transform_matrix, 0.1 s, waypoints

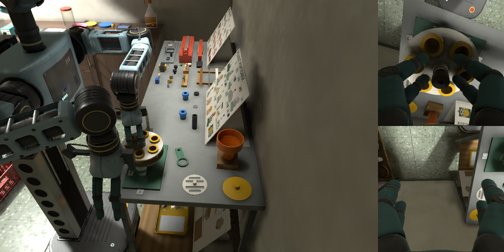R 404 -401 1147, 0 0 -100, 0 100 0, 112, tips 19 -66 131, 19 66 131, -19 66 131, -19 -66 131. L 363 -107 1034, -1 0 -100, -29 96 0, 34, tips 19 25 131, 19 -25 131, -19 -27 131, -19 26 131. Base. Camera 588 -749 1631, -5 77 -64, 100 6 0
right matrix: -1.000 0.003 0.000 0.404 0.003 1.000 0.001 -0.401 0.000 0.001 -1.000 1.147; gripper: 0.112; thumb: 0.019 -0.066 0.131; index: 0.019 0.066 0.131; middle: -0.019 0.066 0.131; ring: -0.019 -0.066 0.131
left matrix: -0.956 -0.294 -0.008 0.363 -0.294 0.956 0.002 -0.107 0.007 0.005 -1.000 1.034; gripper: 0.034; thumb: 0.019 0.025 0.131; index: 0.019 -0.025 0.131; middle: -0.019 -0.027 0.131; ring: -0.019 0.026 0.131
base: 0.000 0.000 0.000

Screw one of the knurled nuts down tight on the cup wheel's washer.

right matrix: -1.000 -0.003 -0.001 0.404 -0.003 1.000 -0.003 -0.400 0.002 -0.003 -1.000 1.147
left matrix: -0.951 -0.308 -0.007 0.364 -0.308 0.951 0.001 -0.108 0.007 0.003 -1.000 1.034; middle: -0.019 -0.025 0.131; ring: -0.019 0.027 0.131
base: 0.000 -0.001 0.000
